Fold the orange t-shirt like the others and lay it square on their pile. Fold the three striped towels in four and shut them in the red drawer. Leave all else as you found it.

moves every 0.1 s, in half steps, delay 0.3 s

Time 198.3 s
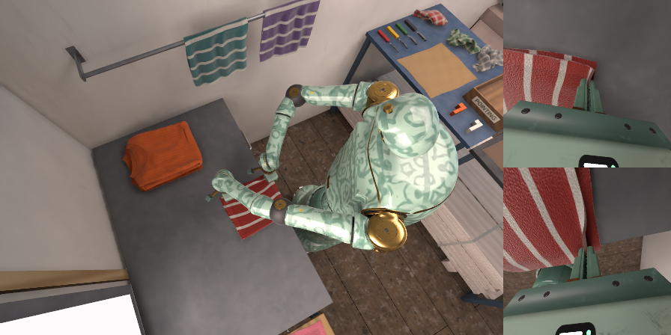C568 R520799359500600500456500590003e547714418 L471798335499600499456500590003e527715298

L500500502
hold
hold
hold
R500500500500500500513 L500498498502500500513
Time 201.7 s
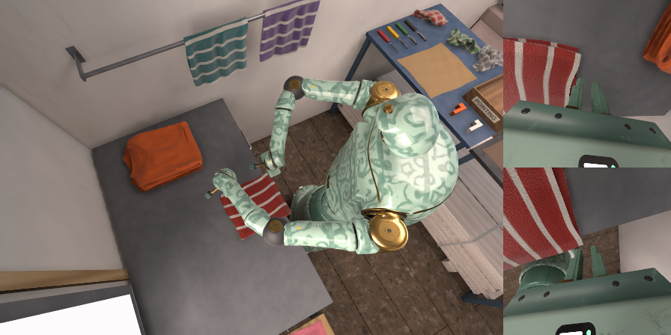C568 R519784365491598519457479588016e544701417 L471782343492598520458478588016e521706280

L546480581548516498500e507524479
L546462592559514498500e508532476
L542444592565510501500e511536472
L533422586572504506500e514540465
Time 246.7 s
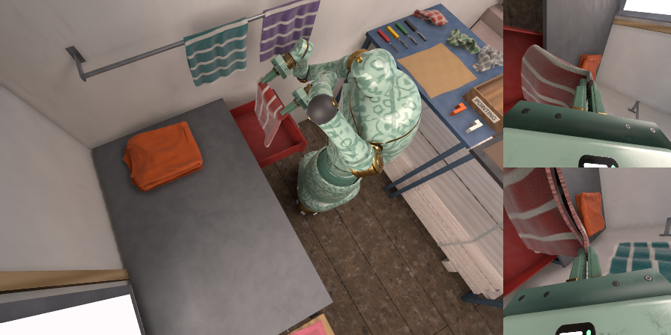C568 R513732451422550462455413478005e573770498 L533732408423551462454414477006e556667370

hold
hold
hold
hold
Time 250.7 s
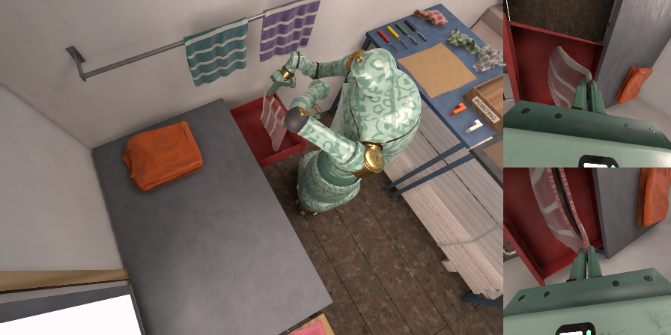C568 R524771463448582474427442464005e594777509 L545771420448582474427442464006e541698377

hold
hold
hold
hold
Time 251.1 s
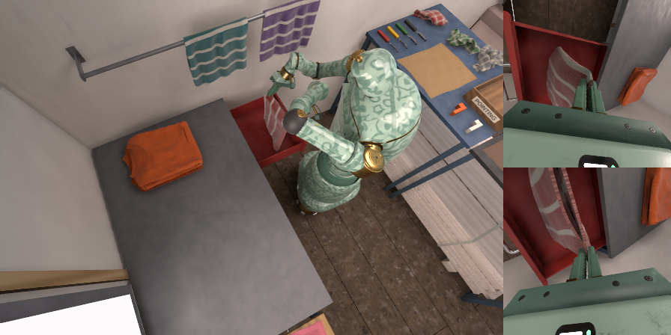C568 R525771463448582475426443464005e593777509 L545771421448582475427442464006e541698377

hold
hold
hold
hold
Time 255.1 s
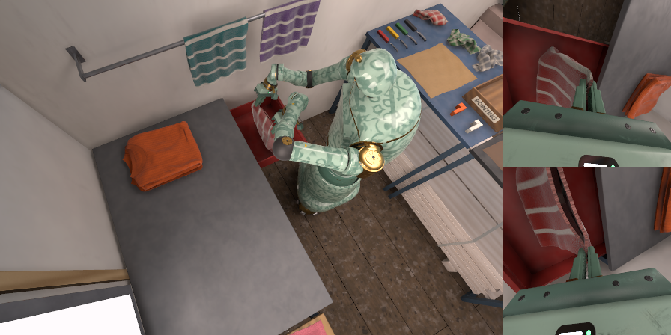C568 R506783455459589479420454461005e579777493 L527782412459589480420454461006e531717355

R474530487505500491500 L474532487505500491500
R474530487505500491500 L476530487505500491500
R474530487503502492500 L476530487505500491500
R476530487505502491500 L476532487505500491500
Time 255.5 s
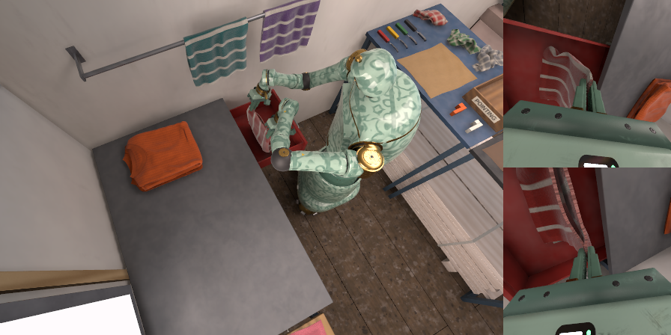C568 R500790452465592482418461459005e574776488 L521789409465592483417461459006e531725348

R478530487505500491500 L476532489505500491500
R478532488505500491500 L476532489505500489500e508538479
R476530489505500491500 L478532488505500489500
R476532489505500491500 L478532487505500491500
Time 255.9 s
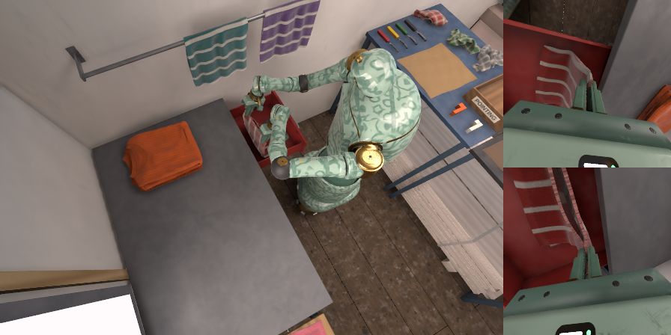C568 R494797449472595486415468458005e570773483 L515796406471595486415468458006e532732343

R478532488505500491500 L478532488507500491500
R482530488505500491500 L481530490507500491500
R489518493 L489520493503500494500
hold
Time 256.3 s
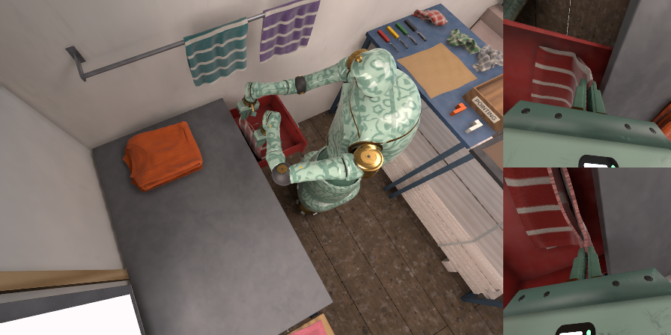C568 R489804447479597489413476457005e565770477 L510803404478597489413476457006e533739339

hold
L502498500
hold
hold
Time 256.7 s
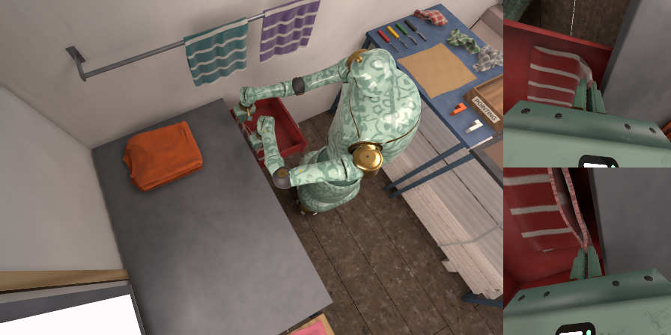C568 R487807445481598491412479457005e564768476 L508806403482598491412480457006e534741338

hold
hold
hold
hold
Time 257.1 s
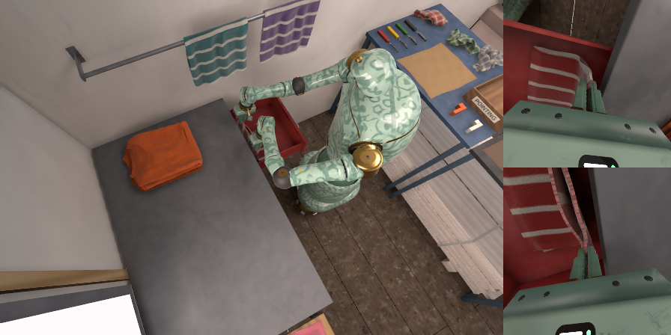C568 R487807445481598491412479457005e564768476 L508806403482598491412480457006e534741338

hold
hold
hold
hold
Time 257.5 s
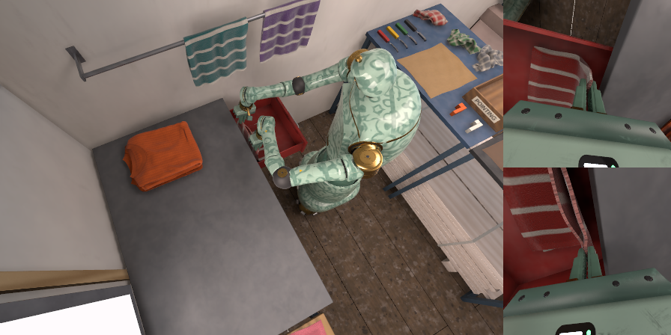C568 R487807445481598491412479457005e564768476 L508806403482598491412480457006e534741338

R509512505500502502500 L506512503498502502500
R515524510 L513524507498504504500
R522530512498504504500 L517530510498504504500
R522528512497504504500 L517528508498504504500
R524528511498504504500 L519528508498504504500
R524524511498502504500 L519526510498504504500
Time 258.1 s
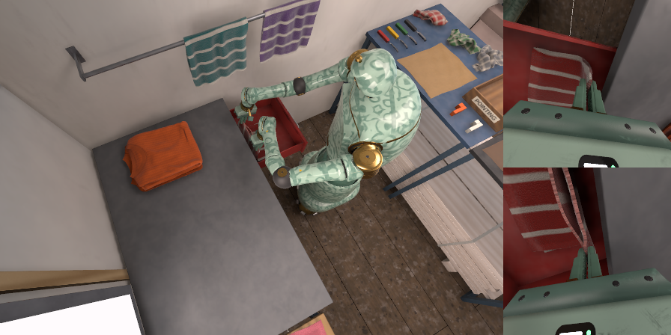C568 R489811447480598491412478458005e567772478 L509810404479597491412477459006e535743340

R526524511498502504500 L522526512498502504500
R526524513498504504500e534526512 L524524511498502504500
R526524513498504504500 L523522509498504504500
R527524511498502502500 L523524509498504504500
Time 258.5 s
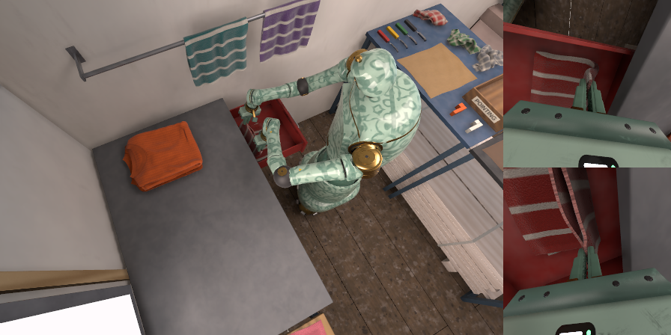C568 R494817449476597490412474460005e574777482 L513816406476597490412474461006e536747342

R528524513498502502500 L523522509498502504500
R528524513497504504500 L524522511498502504500
R527524511 L526524511498504502500
R528524513 L526524511498504502500
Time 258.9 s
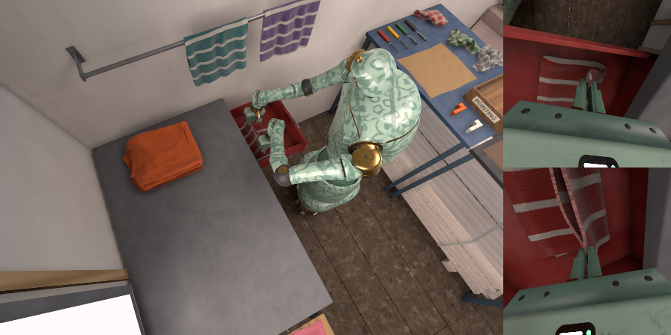C568 R500822452474596489412472463005e581782485 L518822408473596489412471463006e537750345

R528524513500502502500 L523522509
R527524511 L525522509
R527524511 L526524511500502502500
R527522511498502500500 L526524511
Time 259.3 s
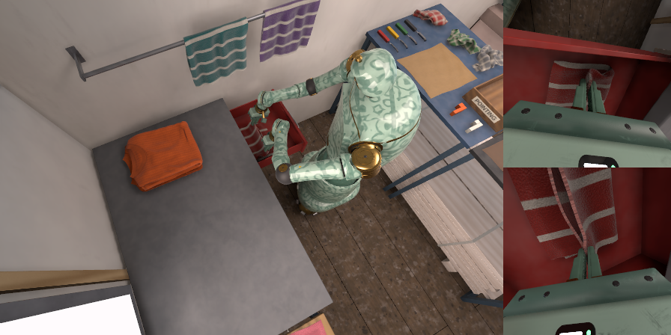C568 R506828455471595489412469464005e588785489 L523827410471595489412469465006e539754348

R529524511498504500500 L527524511
R527522511 L523520509498502502500
R517512508 L517512506
L506502501500502500500
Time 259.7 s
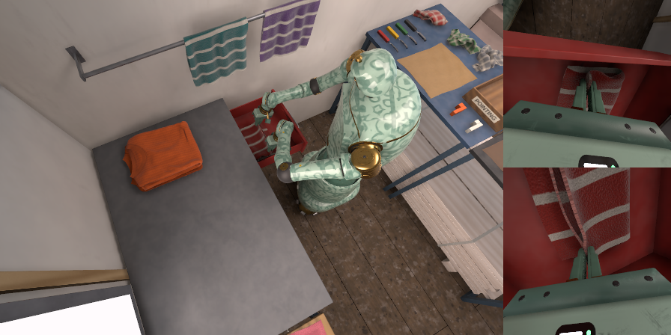C568 R512833457470595488412468466005e595787492 L529832413470595489412468466006e541758351

R500500500
L500500500
hold
R506500503 L506500503500500498500
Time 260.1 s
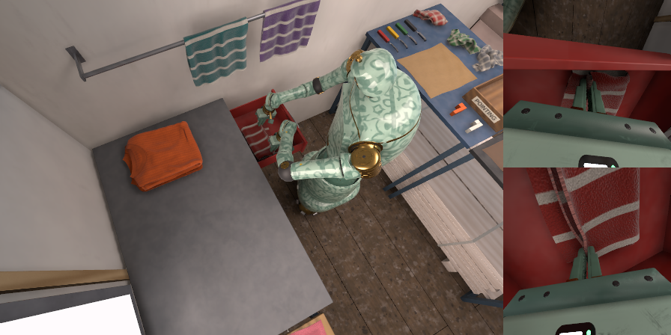C568 R514835458470595488411468467005e597788493 L531834413469594489411467467006e542759352

R515500504502502498500 L513502505502500496500
R519502506 L517504506503502494500
R517502506502502498500 L517504504
R511500505502502498500 L510502503
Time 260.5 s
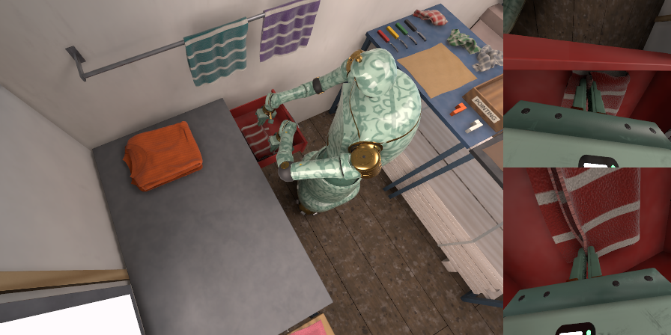C568 R515835458470595489411468467005e598788493 L532835414470595489411468467006e542759352

L504500502500500498500
hold
hold
R500500498500500500513 L502502500500500500512
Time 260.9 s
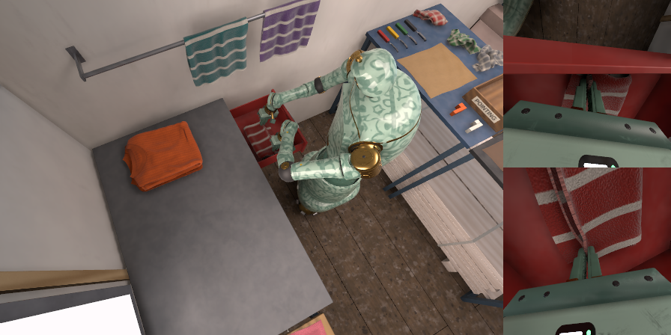C568 R518836459472595490410470467005e599788494 L534835415472596490410470467006e542760352

hold
L500500500
hold
hold
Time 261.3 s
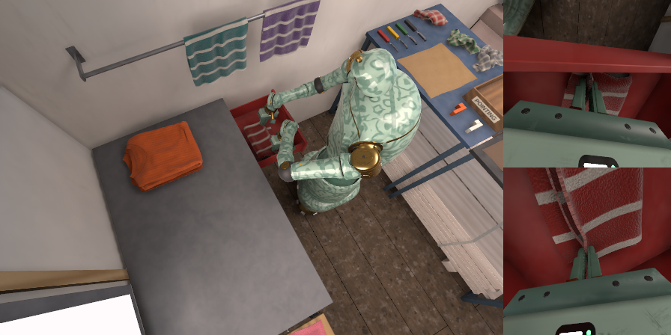C568 R518836459472595490410470467018e599788494 L535835415473596490410471467018e542760352

hold
R513498507503500492500 L513498505503500492500
R526498511506498483500 L525496507506500483500
R527496511508498479500 L529494509508500481500
R525492509506500481500 L525492509508500483500
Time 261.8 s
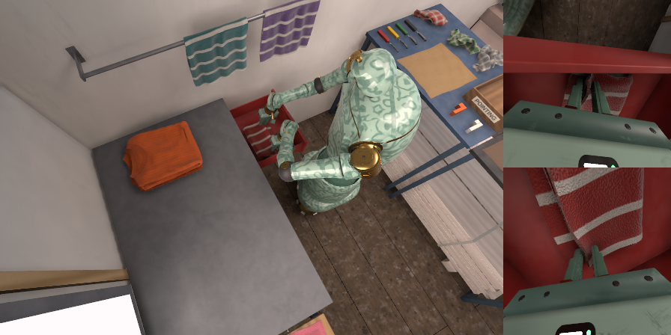C568 R519836460474596491410473467018e599788494 L535835415475596491410473467018e542760352

R523482509505500487500 L521482510505500489500
R519470508502500496503e506500503 L519470508502500496503
R513462505 L513462505
R508460501498500502504 L506460501498500502503
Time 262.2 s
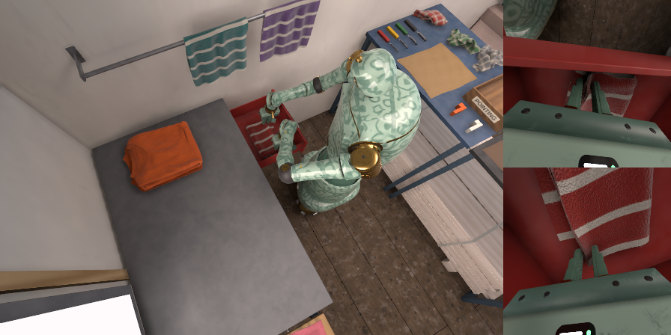C568 R524834462487599495407486466018e597787494 L541833417486599495407486466018e542760350

R502462500498500504500 L500460498497500504500
R500462498498500504500 L500462496497500504500
R498462496498500504500 L498462496499500506500
R495462495499500506505 L495462495499500506504
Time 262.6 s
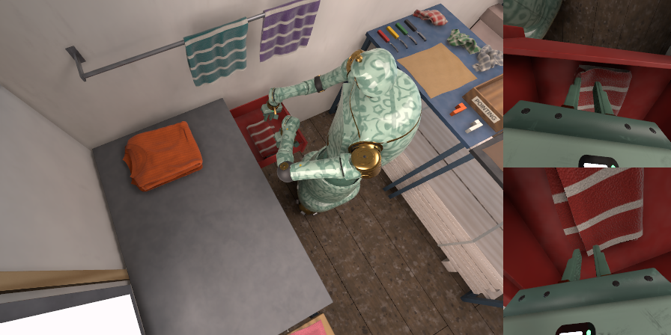C568 R526826462485599494407484466023e598787496 L542825418485599495407484466024e540755351

R493460493499500506500 L493462493497500506500
R493460491497500506500 L491460493497500506500
R489462489497500504500 L489460491497500504500
R486464488498500504500e481496492 L486464488498500504500
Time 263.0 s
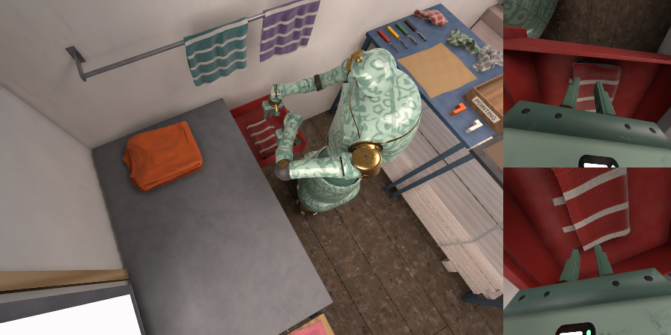C568 R525817461481598493408479466028e597786497 L541817416481598493408480466028e537749351

R491476491e487500492 L491476491
R498490496500500502503 L496490497498500502503
hold
L502500502
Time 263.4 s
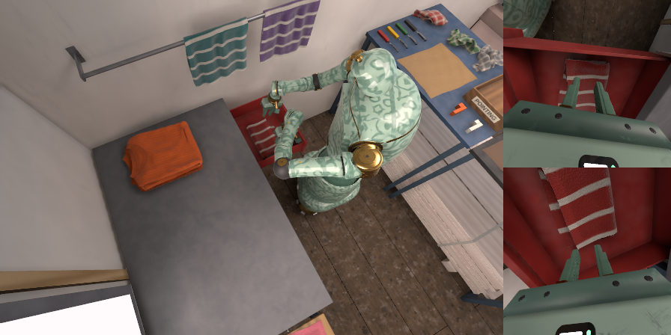C568 R523811459478597492409476467028e593785496 L539810414478597492409477466028e535744349

hold
hold
hold
R500494500e497488510 L500496500
R500482500e492462531 L500484500e500466502
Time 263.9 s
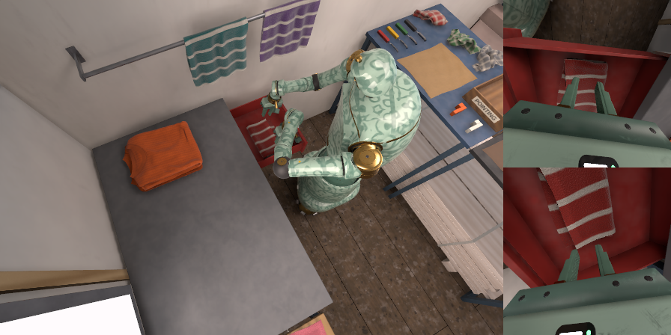C568 R523810459477597492409476466031e593785496 L539809414477597491409476467031e535744350

R500468500e489436542 L500468500e502440504
R502456500e491422541 L502454500e506428503
R502446500e490416535 L502446500e508424503
R502444500e491420529 L502446500e508426503
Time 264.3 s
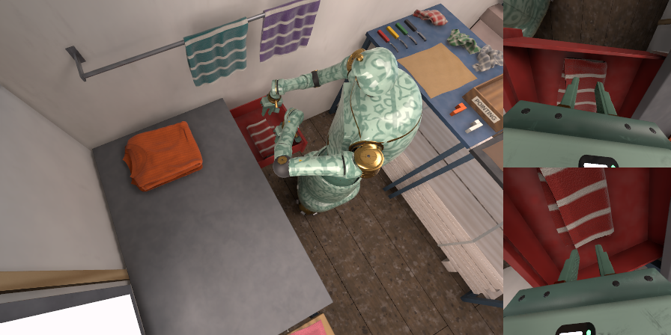C568 R522807459477597492409476466031e591777501 L539806415477597491409475467031e535737351

R502452500e496430519 L502452500e510438501
R502460500e501438512 L500458500e512446499
R500458500e501438510 L500460500e512448501
R500456500e501438510 L502458500e512446501
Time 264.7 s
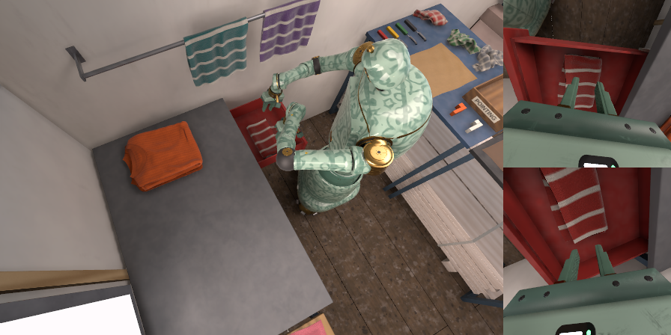C568 R523795459477597492409476467031e590760507 L539795415477597491409475467031e537722351

R502458500e501438508 L502458500e512448501
R502458500e501438508 L500458500e512448501
R500462500e501438508 L500462500e510450501
R500470500e501442506 L500468500e510454501
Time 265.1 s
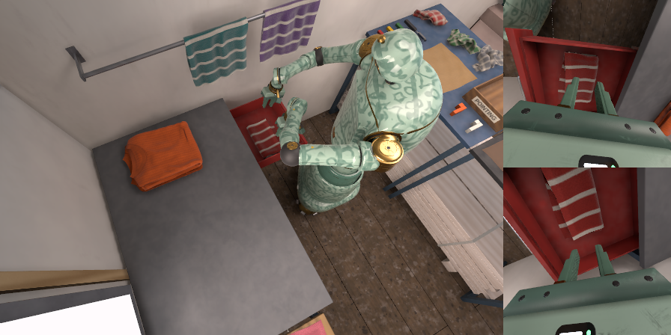C568 R523786459477597492409476467031e590747509 L539786415477597491409476467031e539710352

R502484500e501456506 L502484500e508470501
Re499478506 Le504486502
R500500500
hold
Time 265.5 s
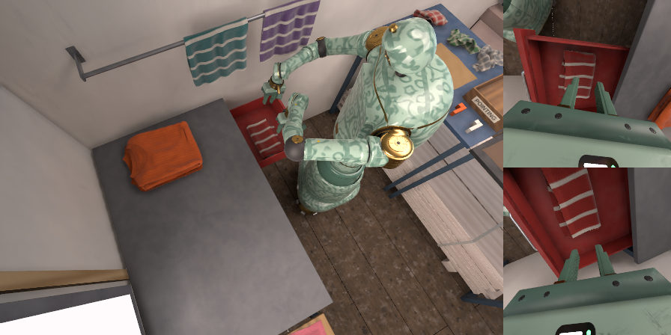C568 R523780459477597492409476467031e590735510 L539779415477597491409476467031e542701352

hold
hold
R498486484496504515500 L461486478498504514500
R494474468493510527503 L422476457495510527503
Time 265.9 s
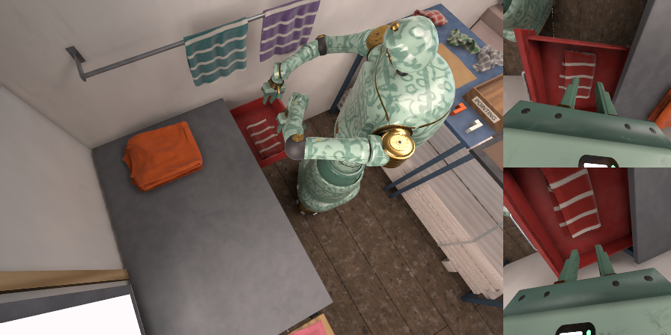C568 R523781459477597492409476467031e589734511 L539780415477597491409476467031e542701353

R493468461494512533500 L411472448494512533500
R495470460492512535500 L414472452492512535500
R494470464492512535500 L416470458492512535500
R494470468492510533500 L423472459492512535500
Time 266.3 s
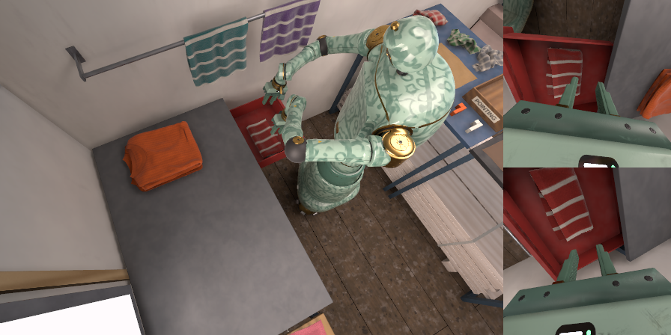C568 R521776454462592491412460473034e592737511 L526776408462592491412461473034e541697347

R494470470492510533500 L427472460494512535500
R495470472494512535504 L433472464494510535504
R493470477494512535500 L440470471494510535500
R494470481492512535500 L449470476492512535503
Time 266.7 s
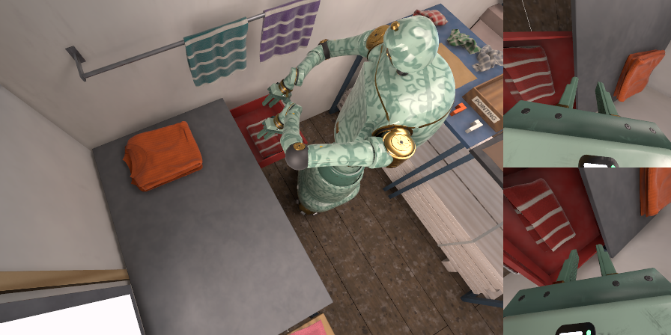C568 R520770447439579490423438482034e596741509 L509770399439579491423438483034e541695339

R494470485492512533500 L459472481492512533500
R493470489492512535503 L468472484494512533500
R493470493494510535500 L476470489494510535500
R494470497496508535500 L485470496496508537503e500508502
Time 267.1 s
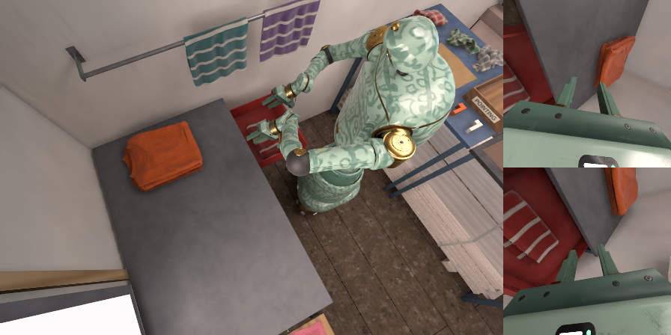C568 R518764443420560493440420492038e600747506 L497764393420560493440420492040e541695335

R494470501498508536500 L492472501498508536500
R494472501500508536503 L494472501500508536500
R494472501502508536500 L494472501500506536500e505532491
R494470501502508536500 L496472500502506536503e508540487
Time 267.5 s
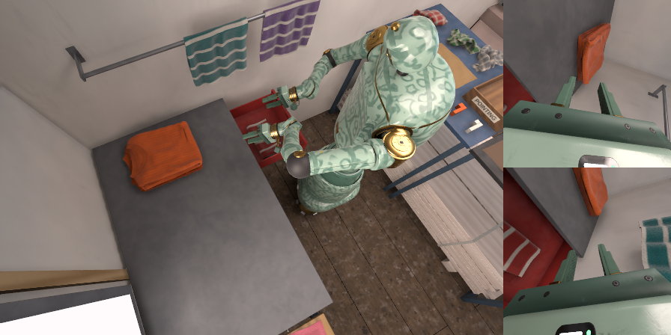C568 R517758442407537497463407498041e605750504 L493758392407537498463407498043e541696334

R496470500500506536500 L496472500502506536500e509536489
R498470500501506538503 L498472500500508536500e506528497
R498472502503508538500 L498472500500506536500e504524502
R498472502502508536500 L498474502500506536503e505524505
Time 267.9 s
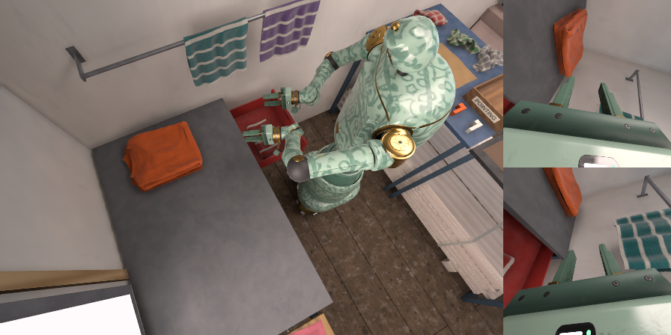C568 R515752442401512502488401498044e607752502 L492752392401511503488401498046e543704332

R498472502500506536500 L498474502500508536500e505522505
R500474504500506536503 L502474504500508536500e505522505
R502474504500508536500 L502474504502506536500e506528503
R502476504502506534500 L502474504502506534500e510532499
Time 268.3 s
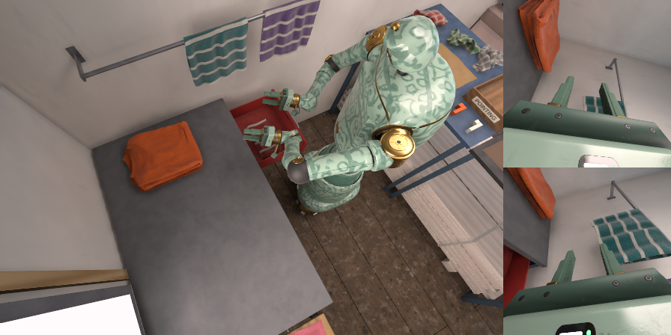C568 R515746442401485507515401497047e608754499 L492746392401485508515401497049e544708333

R502484502501504522500 L502484500501504522500
hold
hold
hold
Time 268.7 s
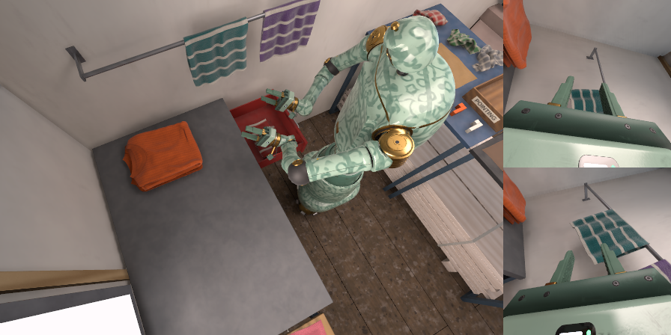C568 R515742443408462511537407496050e606755496 L492742393408462512537407495049e545714333

hold
B500501493
B499501482
B498502468
B498503456
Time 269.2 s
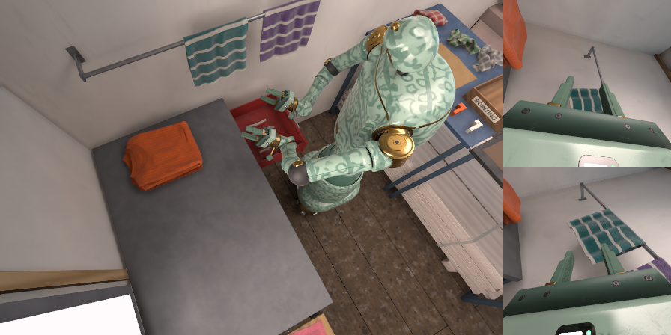C568 R515742443408462512537407495050e607756496 L492742394408463512537407495049e545714333

L502498502 B497505446
B497506437
B496506430
B496506426
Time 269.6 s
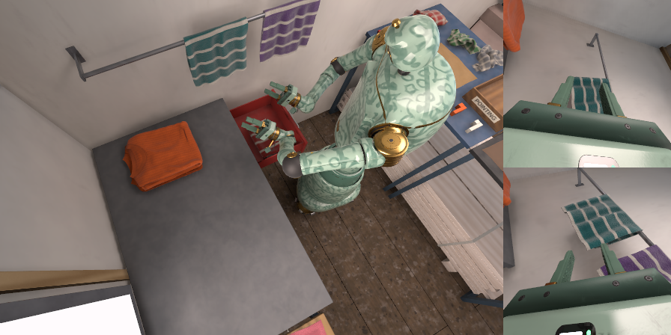C568 R522742457410462523536407491050e619756498 L493742411410463523536407491049e538714344

B496506424
B497506424
B497506426
B497505431
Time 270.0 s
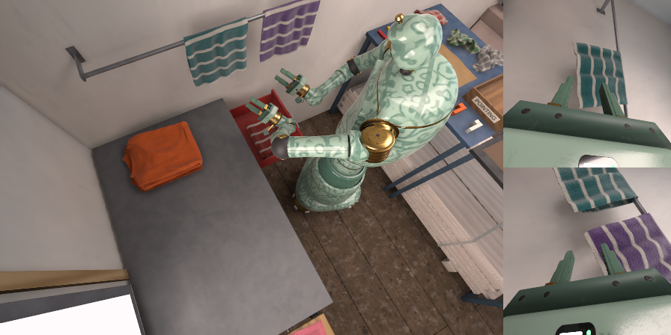C568 R538742479417462542534407483050e642755497 L499742440418463542533407483049e529714365

B497505440
B497504449
B497503459
B498502471
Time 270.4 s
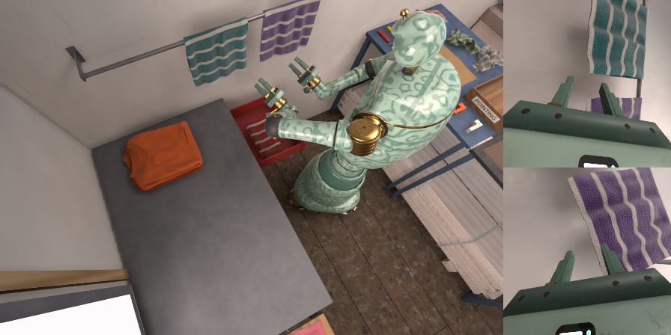C568 R557742496428462558529407477050e662755492 L511742466428463558529407476049e524714386

B499501485
hold
hold
hold
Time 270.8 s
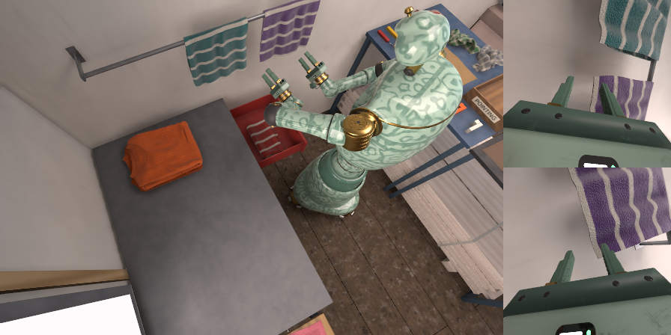C568 R566741502434462565527407474050e671755489 L518742476434463565527407474049e524714396

hold
R498492507503502503500 L501492507503502503500
R495486515506502506500 L500484514506502506500
R494486520506502506500 L497480517507502507500
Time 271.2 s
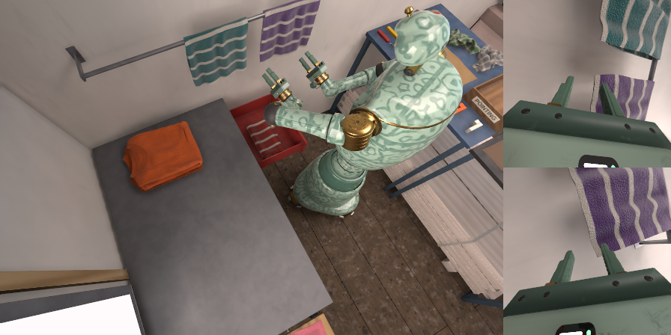C568 R566741502434462565527407474050e671756489 L518742476434463565527407474049e524714396

R494486520506502506500 L498480518507502507500
R494484520507502507500 L498480518507502507500
R494484520507504507500 L500480517506502506500
R494484520507504507500 L500480517506504506500
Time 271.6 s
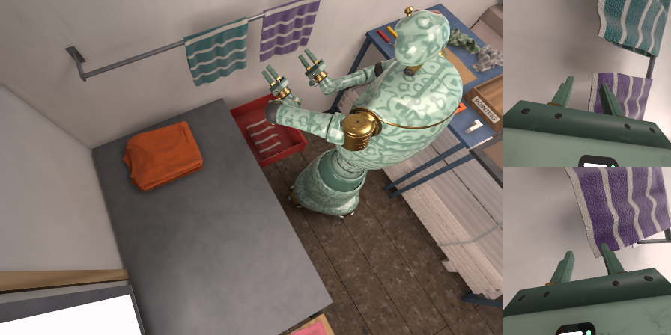C568 R565739505436457564530410470050e669755490 L517738479437457564531410469049e525713398

R495484518506502506500 L498482516507504507500
R497490511 L498490510
hold
hold
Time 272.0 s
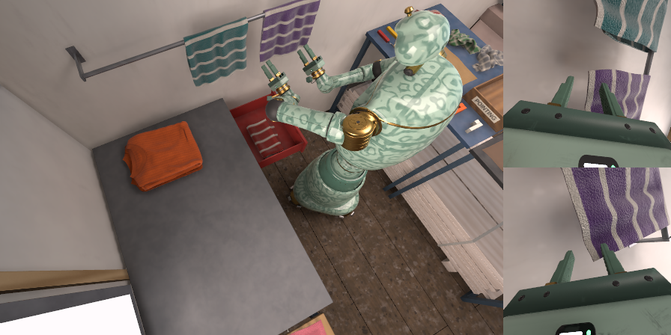C568 R564735510440451563534413465050e666754491 L517734483440450563534413464049e526713401

hold
hold
R501490499506502503497 L500492497503500503500
R503482497510502507496 L500482494507500507497
R501478499508500509500 L497480494508500509500
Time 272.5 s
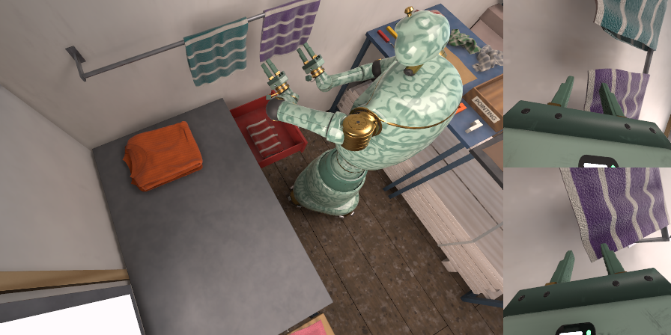C568 R563735510440451563534413464050e666753491 L517734484441450563534413464049e527713401

R501478499508500509500 L497482494508500509500
R501486499 L499488496
hold
L501498499
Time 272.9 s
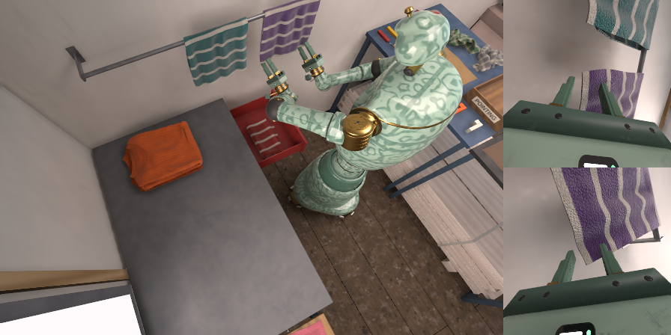C568 R564731510443443560539418459046e665753492 L516730483444443560539418459046e526713400

hold
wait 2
R500498500500500500492 L501498499500500500492
hold
R501498499500500500492 L500498500
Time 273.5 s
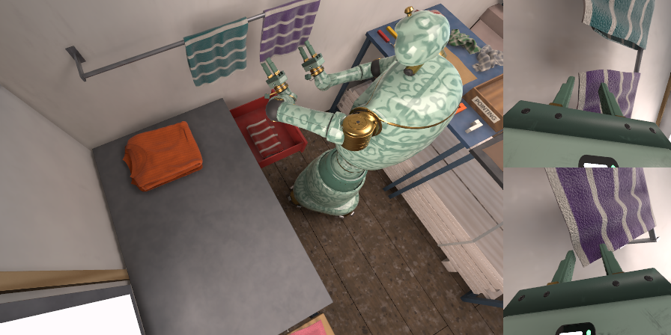C568 R564731510444443560539418458046e664753492 L516730482444443560540418459046e526713400

L500500500500500500492
R501500499500500500492
L501500499500500500492
R500500500501500501492
